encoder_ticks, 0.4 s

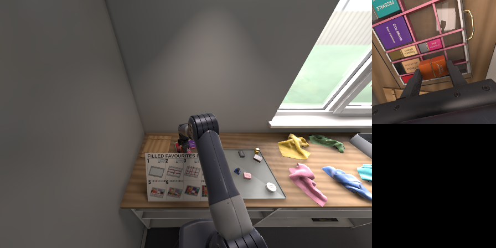R joints -16 65 62 0 46 92, 630 161 75, 11 2 -99, -96 -25 -11, 52. Torso joints 589. Base. Camera 27 153 825, 77 -1 -64, -1 -100 0
1868,2788,2757,2044,2577,3091,52,589,0,0,2048

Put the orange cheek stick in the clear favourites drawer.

1869,2811,2750,2044,2560,3090,42,589,0,0,2048
